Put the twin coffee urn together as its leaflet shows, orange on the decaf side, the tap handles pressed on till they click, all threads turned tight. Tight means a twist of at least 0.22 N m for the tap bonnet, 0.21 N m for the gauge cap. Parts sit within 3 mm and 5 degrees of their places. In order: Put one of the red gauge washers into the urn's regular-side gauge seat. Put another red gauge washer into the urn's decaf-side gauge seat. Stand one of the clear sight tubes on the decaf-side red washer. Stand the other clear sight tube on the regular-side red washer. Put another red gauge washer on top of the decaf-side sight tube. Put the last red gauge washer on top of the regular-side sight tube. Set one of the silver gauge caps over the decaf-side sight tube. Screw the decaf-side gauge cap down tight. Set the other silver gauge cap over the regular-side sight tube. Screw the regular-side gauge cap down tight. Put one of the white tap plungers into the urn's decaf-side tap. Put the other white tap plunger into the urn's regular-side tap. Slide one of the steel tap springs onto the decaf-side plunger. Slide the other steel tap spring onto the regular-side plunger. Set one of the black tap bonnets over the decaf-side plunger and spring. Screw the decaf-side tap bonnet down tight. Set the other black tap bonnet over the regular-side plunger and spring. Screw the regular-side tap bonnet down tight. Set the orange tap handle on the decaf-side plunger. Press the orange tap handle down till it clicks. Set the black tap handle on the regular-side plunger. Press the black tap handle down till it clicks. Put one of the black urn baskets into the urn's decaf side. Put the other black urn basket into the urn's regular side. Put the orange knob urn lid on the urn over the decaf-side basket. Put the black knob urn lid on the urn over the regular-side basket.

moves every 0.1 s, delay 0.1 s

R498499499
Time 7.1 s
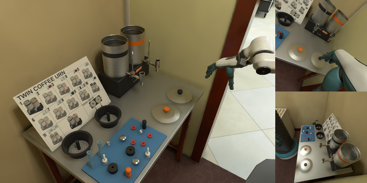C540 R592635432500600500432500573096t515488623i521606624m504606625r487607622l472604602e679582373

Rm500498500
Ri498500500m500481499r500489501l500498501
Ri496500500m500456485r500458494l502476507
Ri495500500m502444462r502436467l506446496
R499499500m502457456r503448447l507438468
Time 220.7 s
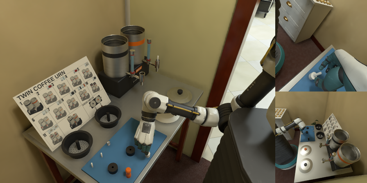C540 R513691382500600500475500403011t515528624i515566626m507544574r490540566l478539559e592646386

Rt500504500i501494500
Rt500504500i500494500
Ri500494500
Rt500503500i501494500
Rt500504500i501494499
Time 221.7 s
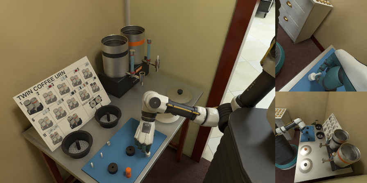C540 R513691382500600500475500403000t515535624i517553625m507544573r490540565l479539558e592646386

Rm500500497r499500497
hold
hold
R500491500
R500483503500501500500m500500499r500501499l500501499
R499474512500506500500
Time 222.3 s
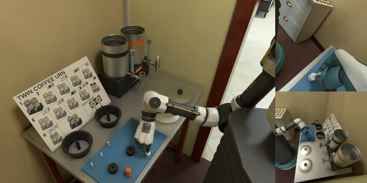C540 R513690382500600500475500403000t515535624i517553626m507544569r490540561l479539556e592646386

R498470523500513500500
R498467533500521500500
R497467539500528500500
R497470539500532500500
R497473538500533500500
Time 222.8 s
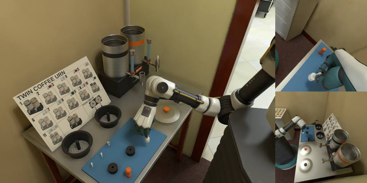C540 R512676394500600500451500413000t515535624i517553626m507544568r490541561l478540555e596645399

R498476536500534500500
R498478534500534500500
R498480533500534500500
R498481533500534500500
R499483533501534500500
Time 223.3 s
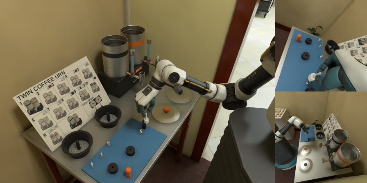C540 R511665413500600500412500453000t515535624i517553626m507544568r490541561l478540555e605642415

R499484533501534500500
R499485532501534500500
R499485532500533500500
R499485533500533500500
R498486534501534500500
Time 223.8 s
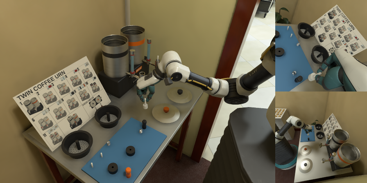C540 R510658429500600499400500508000t515535624i517553626m507544568r490541561l478540555e608640420

R499486535501534500500
R499486534501534500500
R499485536501534500500
R499486538500534499500
R499485541500534499500
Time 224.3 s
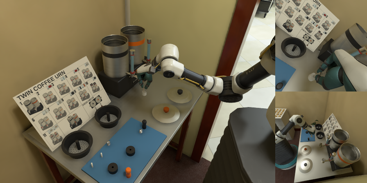C540 R510651447499600500421500561000t515535624i517553626m507544568r490541561l478540555e601638421

R499485544500534499500
R499484548501533499500
R499485551501531499500
R499487550501523500500
R500491545500514500500
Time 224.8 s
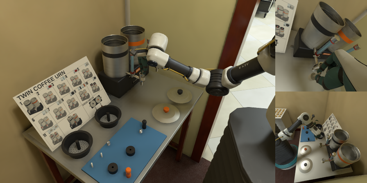C540 R509645469500600500465500594000t515535624i517553626m507544568r490541561l478540555e588631426

R501498533
R501503521
R501503509501500500500
hold
hold
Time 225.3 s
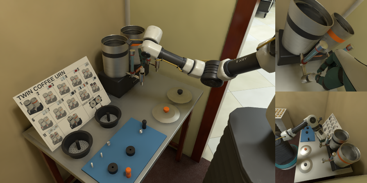C540 R509644485500600499477501597000t515535624i517553626m507544568r490541561l478540555e584625432

hold
hold
R500500500
R500501500
R500504500
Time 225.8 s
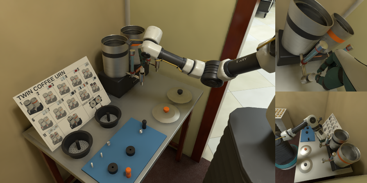C540 R509644485500600500477500597000t515535624i517553626m507544568r490541561l478540555e584625432

R500505499
R501507499
R501507498
R502510498
R501512497
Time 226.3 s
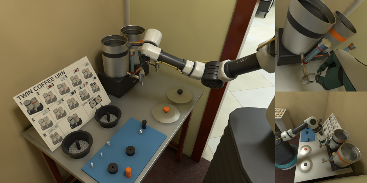C540 R508648485500600500477500597000t515535624i517553626m507544568r490541561l478540555e585626431

R501512498
R501510498
R501506499
hold
hold
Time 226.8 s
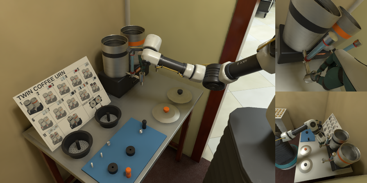C540 R509654485500600500477500597000t515535624i517553626m507544568r490541561l478540555e586628429

hold
Rt501502500i500498500
Rt500501500i500499500
Rt500498500i500502500
Rt500496500i500505500
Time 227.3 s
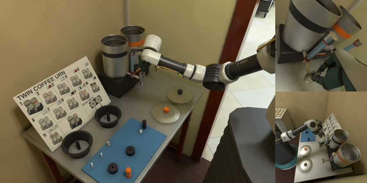C540 R509654485500600500477500597000t515535624i516554626m507544568r490541561l478540555e586628429

Rt500491500i499513499m500500502r500500501l500500501
Ri499511499m500500504r500500502l500499502
Rt500497500i499507499m500500502r500499503l501498503
Rt500501500i499502500m500500502r500499503l501499503
Rm500500502r500500502
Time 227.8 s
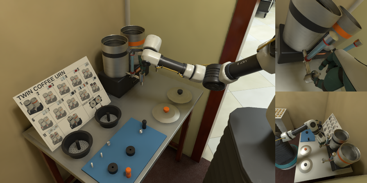C540 R509654485500600500477500597013t515527624i516565625m507544571r490540563l479539557e586628429

Rr500500502
Rm499500502r500500502l500500501
hold
R501492499
R501483499m500500501
R500475492500497500500
R500472480500492500500
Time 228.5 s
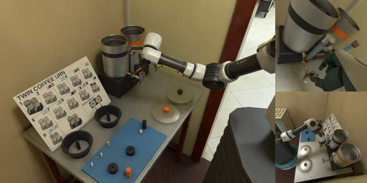C540 R509651485500600500476500597011t515528624i515566625m506543574r490540566l479539559e586628430

R499476467500484500500
R499483456500477500500
R500498456500474500500
R500515465500475500500
R500527479500480500500
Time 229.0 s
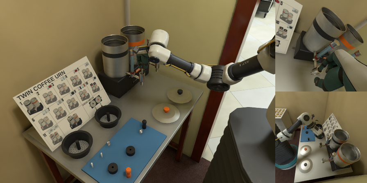C540 R508644468500600501447499585011t515528624i515566625m506543574r490540566l479539559e591630430

R500530489499487500500
R500521496499494500500
R500511498
hold
hold
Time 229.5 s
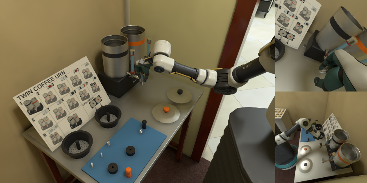C540 R508655464500600500434500575011t515528624i515566625m506543574r490540566l479539559e598633428

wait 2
Rt500496501i500506501m500500504
Rt499484502i499519502m499505522
Rt500471501i505531501m498528544
Rt500467498i508531498m498552545
Rt501473497i505520497m499556528
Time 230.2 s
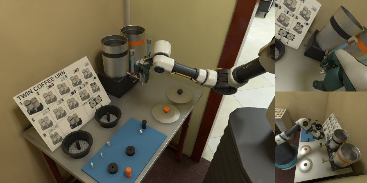C540 R508655464500600500435500576036t515514626i515584628m505548597r490540566l479539559e598633428

Ri505511497m502534508
Rm502518500
hold
hold
hold
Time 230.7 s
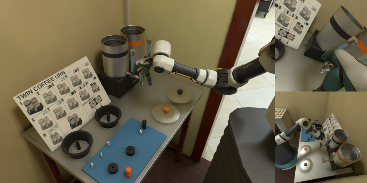C540 R508655464500600500435500576096t515488623i523606624m506605625r490540566l479539559e598633428

hold
R500495497t500512502i500490502m500493500
R500493494500499500500t500517502i500483502m500488500
R499494487500497500500i500485501m500488500
R499500480500494500500t499510500i500490500m500488500
R499507473500489500500t499509499i500490499m501488500
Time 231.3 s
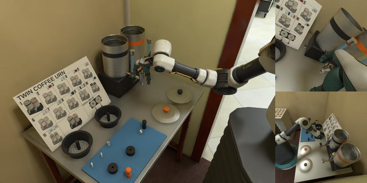C540 R508653462500600500433500575076t516503625i524591626m506596625r490540566l479539559e598634427

R500512469501485500500t500510500i500489500m501488500
R500515468500482500500t500511500i500489500m500488500
R499516468500481500500t500511500i500488500m500488500
R499515470500480500500t500509500i500488500m500488500
R499515471500479501500t500509500i500495500m500489500
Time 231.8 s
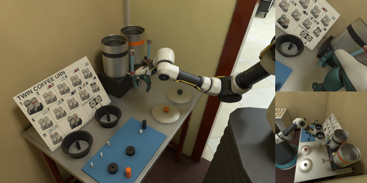C540 R508659448500600500417500556045t515517625i524576626m506578625r490540566l479539559e602639420

R499514473500479501500t500503500i500495500m500495500
R499515473499479500500t500504500m500496500
R499514473500480500500t500503499m500498499
R500514473500480500500t501511497i499495498m500494498r500501498l500500499
R499515472500479500500t500504499i500498499m500498499r500501500l501500500
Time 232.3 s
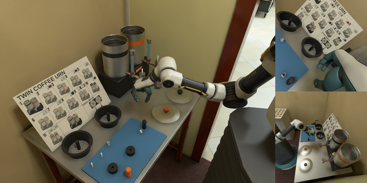C540 R507667435500600500403500524027t515525625i524567625m506567625r490540566l479539559e606642415

R499516472500479500500t501508498i500496499m500496499r500500498l500500499
R499520472499479500500t501510498i500495499m500496499r500500497l501500497
R499523473499480500500t500498501i500502501m500501501r500500501l500500501
R500527476500482500500t499493502m500504501r500500502
R499529481500485500500r500500502l500500502
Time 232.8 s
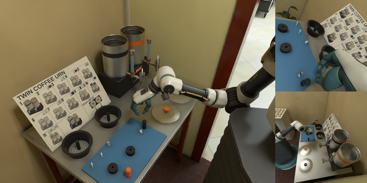C540 R507677422500600500401500489010t516537622i523561624m506562624r490540563l479539557e606644408

R500528487500490500500r500500501
R500524493500495500500
R500517496
R500512498
hold
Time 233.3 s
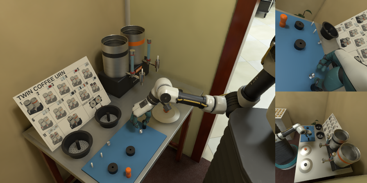C540 R507690416500600500404500474023t515528624i523566625m506566625r490540566l479539559e605646403

hold
hold
R501507499
R501515499
R501520498
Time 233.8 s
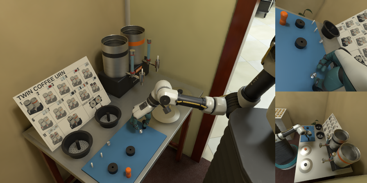C540 R507693416500600500403500474023t515528624i523566625m506566625r490540566l479539559e605646403

R500517499
R500511499
hold
hold
hold
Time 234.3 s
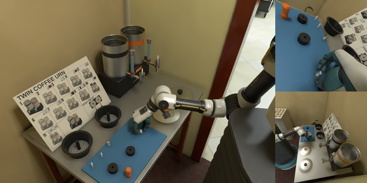C540 R507699416500600500403500474023t515528624i523566625m506566625r490540566l479539559e605647401

Rt500505500i500496500m500496500
hold
Rt500505500i500495500
Rt500504500i500495500m500496500
Rt500504500i500495500m500496500
Rt500504500i500495500m500496500
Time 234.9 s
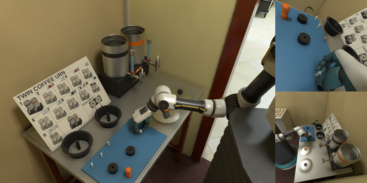C540 R507699416500600500403500474012t515534624i523560625m506561625r490540566l479539559e605647401

Rt500499500i500495500m500496500
Rt500503499i500498499m500499500
Rt501505498r500500498l500500498
Rt501508498i500499499m500499499r500500497
Rl501500497
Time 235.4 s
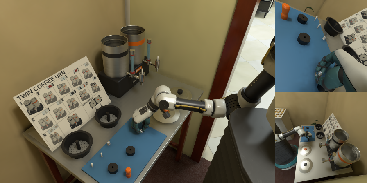C540 R507699416500600500403500474009t515534624i524558625m507559625r490540565l479539559e605647401

Rt501505499i499497499m500497499r500500497l501501498
Ri499496499
hold
Rr500501499l500500499
R500497499
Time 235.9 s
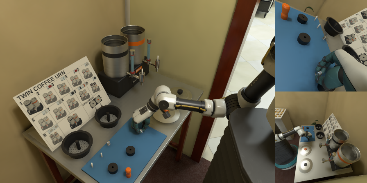C540 R507699416500600500403500474008t515535624i524557625m507559625r490540562l479540556e605647401

R500489500
R500478501500501500500
R501462504500505500500
R503449510500511500500
R506441521500518500500
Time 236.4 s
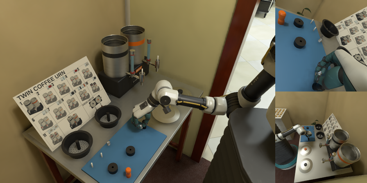C540 R507690418500600500402500478008t515535624i524557625m507559625r490541561l479540555e606646403

R510440533500523500500
R513449546500527500500
R515459554500530500500
R516468561500533500500
R516474563500534500500
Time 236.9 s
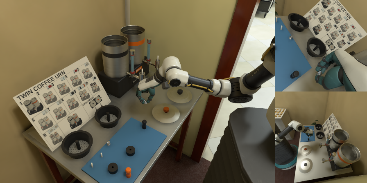C540 R513665438500600500402500521008t515535624i524557625m507559625r490541561l479540555e612639421

R516478563500534500500
R516478563500535500500
R516478563500535500500
R517478564500534500500
R517478566500533499500
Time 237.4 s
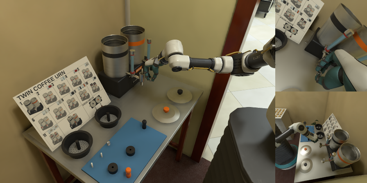C540 R520655469499600500430500571008t515535624i524557625m507559625r490541561l479540555e618621443

R517478566501531499500
R517478566501528500500
R518479565501524500500
R517483562500518500500
R516488557500512500500
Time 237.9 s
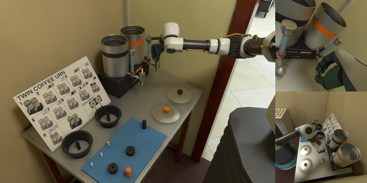C540 R529645502500600500470500595008t515535624i524557625m507559625r490541561l479540555e615605454

R512497542
R507504526
R503505511
hold
R500499498501500500500
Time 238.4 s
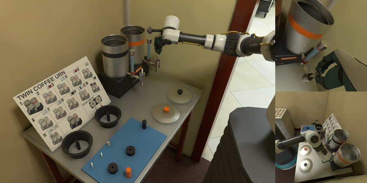C540 R533645519500600499477501597008t515535624i524557625m507559625r490541561l479540555e611603455

hold
R501499498
hold
hold
R500500499
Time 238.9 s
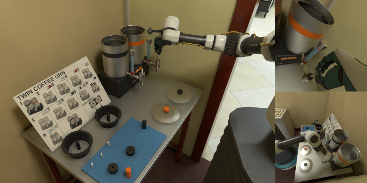C540 R533645518500600500477500597008t515535624i524557625m507559625r490541561l479540555e611603455

R500501499
R500504499
R500505499
R500507499
R500508498
